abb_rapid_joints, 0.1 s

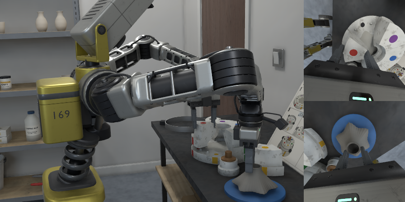R joints 114 50 -125 107 -80 70 -88, 428 -239 79, 0 0 -100, -65 -76 0, 37. L joints 112 23 -115 95 109 -73 146, 449 76 122, 1 0 -100, 99 -17 1, 61. Torso joints 425. Base. Camera -132 -1025 464, 32 93 -20, 94 -33 -4
T_ROB_R: MoveAbsJ [113.8,49.9,-124.7,107.5,-79.8,70.5,-87.9], vmax, fine, tool0;
T_ROB_R: g_MoveTo 37.2;
T_ROB_L: MoveAbsJ [112.3,22.7,-115.0,95.4,109.5,-73.0,145.6], vmax, fine, tool0;
T_ROB_L: g_MoveTo 60.8;
Set_torso [424.8];
Set_base [0.0,0.0,0.0];

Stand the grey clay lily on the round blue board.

T_ROB_R: MoveAbsJ [113.1,49.8,-124.9,107.4,-80.4,69.8,-87.3], vmax, fine, tool0;
T_ROB_R: g_MoveTo 34.8;
T_ROB_L: MoveAbsJ [111.7,22.1,-115.0,95.3,109.1,-72.5,146.3], vmax, fine, tool0;
T_ROB_L: g_MoveTo 48.3;
Set_base [-0.3,0.0,0.0];
